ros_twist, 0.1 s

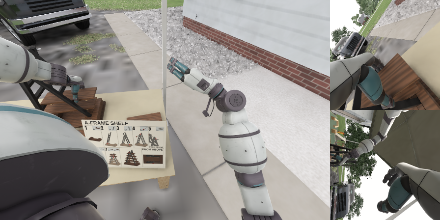R 588 257 1189, 48 88 -3, -65 38 66, 64, tips 21 16 153, 34 100 154, 9 100 154. L 338 836 936, -18 21 -96, -73 -68 -1, 102, tips 21 1 153, 30 -121 155, 6 -121 154. Base. Head 34 50. Camera 160 43 1474, 53 35 -77, 55 -83 0

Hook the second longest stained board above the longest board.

right_twist: {linear: {x: 0.000, y: 0.000, z: 0.000}, angular: {x: 0.00, y: 0.00, z: 0.00}}
right_gripper: {position: 0.064}
right_thumb: {thumb_x: 0.000, thumb_y: 0.000, thumb_z: 0.000}
right_index: {index_x: 0.000, index_y: 0.000, index_z: 0.000}
right_middle: {middle_x: 0.000, middle_y: 0.000, middle_z: 0.000}
left_twist: {linear: {x: -0.001, y: 0.002, z: -0.006}, angular: {x: 0.00, y: 0.00, z: 0.00}}
left_gripper: {position: 0.100}
left_thumb: {thumb_x: 0.000, thumb_y: 0.232, thumb_z: -0.010}
left_index: {index_x: 0.001, index_y: -0.141, index_z: -0.020}
left_middle: {middle_x: 0.000, middle_y: -0.090, middle_z: 0.000}
cmd_vel: {linear: {x: 0.000, y: 0.000}, angular: {z: 0.00}}
head: {pan: 0.00, tilt: 0.00}
